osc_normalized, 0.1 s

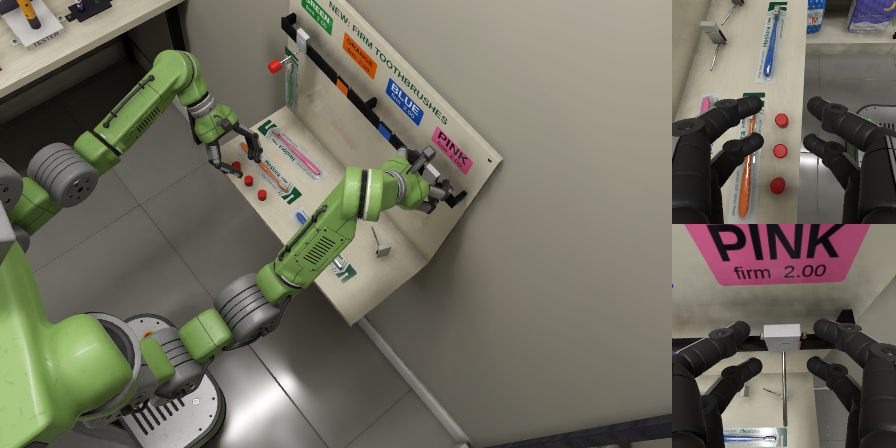R 725 -231 375, 76 -1 -66, -1 -100 0, 52, tips 18 -35 146, 18 32 147, -18 28 147, -18 -28 147. L 539 106 139, 13 -69 -72, -99 -7 -12, 36, tips 18 26 147, 18 -26 147, -18 -26 147, -18 26 147. Base. Camera 176 -468 1389, 32 24 -92, 76 -64 10

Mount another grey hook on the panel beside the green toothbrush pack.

[0.000, 0.000, 0.000, 0.000, 0.000, 0.000, 0.35, 0.000, 0.000, 0.000, 0.000, 0.000, 0.000, 0.000, 0.000, 0.000, 0.000, 0.000, 0.000, 0.000, 0.000, 0.000, 0.000, 0.000, 0.000, 0.42, 0.000, 0.000, 0.000, 0.000, 0.000, 0.000, 0.000, 0.000, 0.000, 0.000, 0.000, 0.000, 0.000, 0.000, 0.000]
